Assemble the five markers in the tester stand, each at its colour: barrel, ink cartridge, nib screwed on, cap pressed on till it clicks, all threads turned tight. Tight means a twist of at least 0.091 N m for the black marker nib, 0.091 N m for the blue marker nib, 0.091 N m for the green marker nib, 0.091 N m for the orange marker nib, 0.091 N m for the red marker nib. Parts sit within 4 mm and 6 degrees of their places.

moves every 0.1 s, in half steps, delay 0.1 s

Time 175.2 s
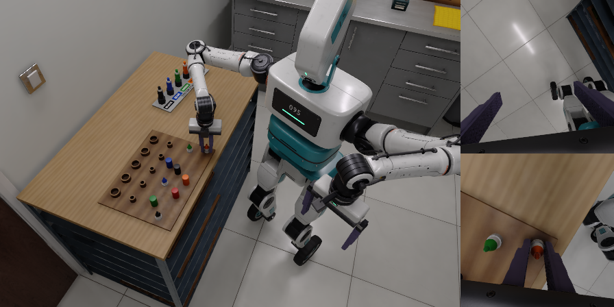C551 R481778483500600500600500496025e473705558 L571709354500600500433500574128e644649371

R478476587500480500500
R474480599500478500500
R474482601502478498500
R474480601502476498500e588456569
R472480598500476500500e592462559
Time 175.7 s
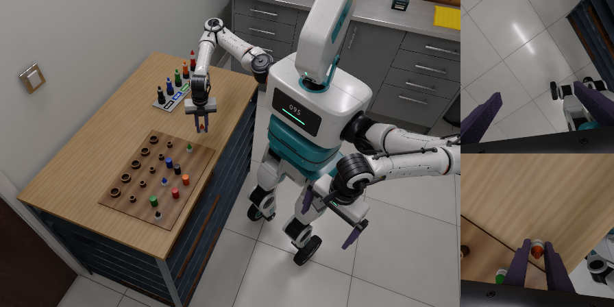C551 R474772509500600500599500516025e495691580 L571709354500600500433500574128e644649371

R474482599500476500500
R474482601502476500500
R474482601502476500500
R474480599502476500500e571484520
R474480599502476500500e560490514
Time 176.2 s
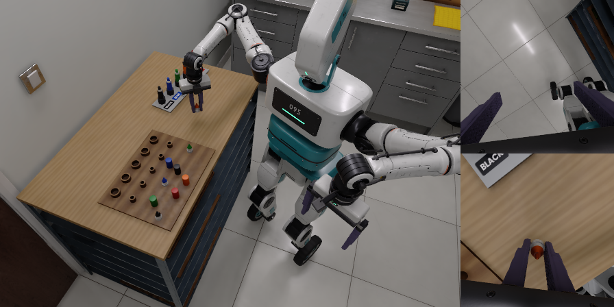C551 R467766536500600499593500538025e518683590 L571710354500600500433500574128e644649371

R472480598502476500500e549492510
R472480598500476500500e543496509
R474482599500476500500
R474482601502476500500
R474480601502476500500
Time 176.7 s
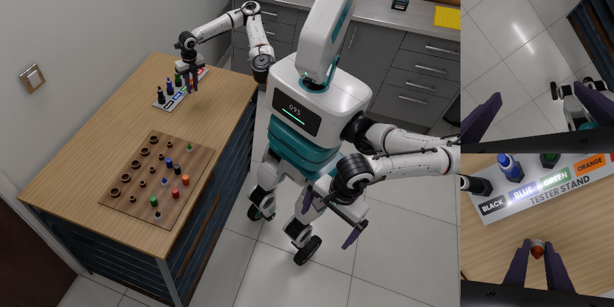C551 R460761564500600499582501557025e529682592 L571709354500600500433500574128e644649371

R474480599502478500500
R472480598502478500500e498510502
R472482598502476500500
R472482598502476500500
R474480599502476500500
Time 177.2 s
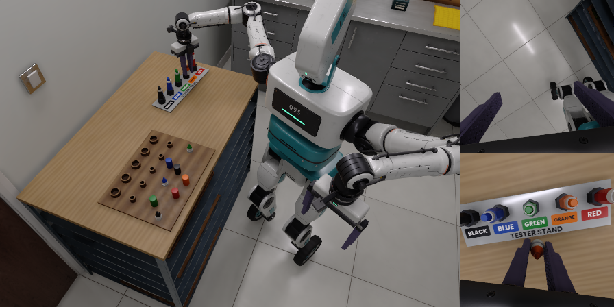C551 R453756591500600499568501573025e528683592 L571709354500600500433500574128e644649371

R475482593502476500500
R479486575502482502500
R484490552502488500500
R491498525504492501500
R496506507
